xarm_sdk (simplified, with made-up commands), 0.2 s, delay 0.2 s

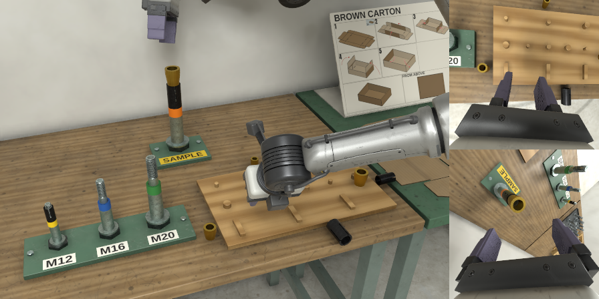R 480 -1 301, -8 41 -91, -25 87 41, 94. L 137 241 116, 32 -49 -81, -84 -55 0, 42. Base. Camera -68 915 672, 33 -77 -55, -92 -39 -1
right.set_servo_cartesian([480.3, -0.8, 300.7, 155.5, 1.9, -164.7])
right.set_gripper_position(850)
left.set_servo_cartesian([137.3, 241.1, 116.4, 180.0, -36.2, -56.6])
left.set_gripper_position(380)
base.move(0.0, 0.0, 0.0)

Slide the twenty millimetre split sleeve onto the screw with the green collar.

right.set_servo_cartesian([480.5, -0.7, 300.8, 155.5, 2.0, -164.7])
left.set_servo_cartesian([59.6, 202.8, 94.1, 180.3, -52.2, -49.6])
